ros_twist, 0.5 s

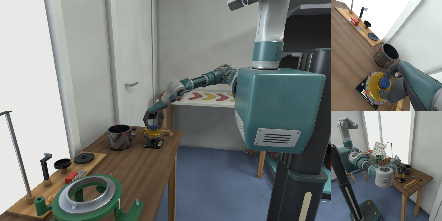R 453 -292 101, 4 0 -100, 99 17 4, 37, tips 15 21 125, 24 73 126, 7 73 126, -10 40 66, -21 39 60. Base. Camera 236 613 469, 16 -94 -29, -99 -17 0

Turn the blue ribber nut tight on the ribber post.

twist: {linear: {x: 0.002, y: -0.001, z: 0.002}, angular: {x: 0.00, y: 0.00, z: 0.19}}
gripper: {position: 0.037}
thumb: {thumb_x: 0.000, thumb_y: 0.000, thumb_z: 0.000}
index: {index_x: 0.000, index_y: 0.000, index_z: 0.000}
middle: {middle_x: 0.000, middle_y: 0.000, middle_z: 0.000}
ring: {ring_x: 0.000, ring_y: 0.000, ring_z: 0.000}
little: {little_x: 0.000, little_y: 0.000, little_z: 0.000}
cmd_vel: {linear: {x: 0.000, y: 0.000}, angular: {z: 0.000}}
